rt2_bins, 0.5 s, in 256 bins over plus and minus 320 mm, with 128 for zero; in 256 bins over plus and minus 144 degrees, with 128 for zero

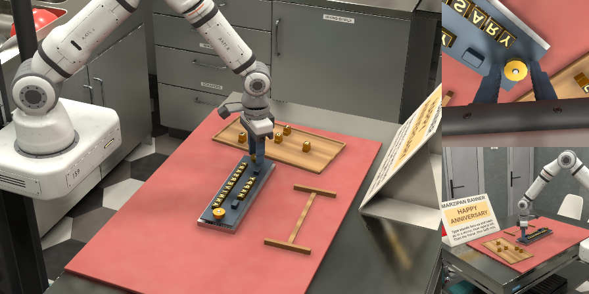R 543 242 932, 1 0 -100, -71 70 0, 37. Base. Camera 1153 -1273 1982, -36 77 -53, 91 41 -2

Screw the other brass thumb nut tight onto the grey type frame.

0 128 128 128 128 128 183 169 128 128 128
